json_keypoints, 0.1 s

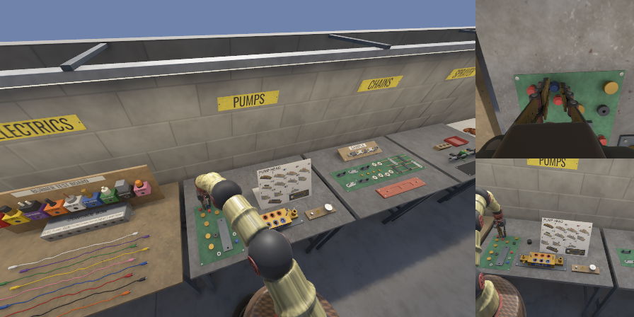R 634 455 30, 0 0 -100, 36 -93 0, 22. Base. Camera 63 205 1056, 72 4 -69, 7 -100 0
{"arm": {"points": [633.8, 455.4, 150.0, 626.6, 474.8, 30.0, 641.5, 435.5, 30.1]}, "base": [0.0, 0.0, 0.000]}

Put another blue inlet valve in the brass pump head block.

{"arm": {"points": [634.1, 455.4, 157.6, 627.9, 472.7, 37.6, 641.1, 437.9, 37.7]}}
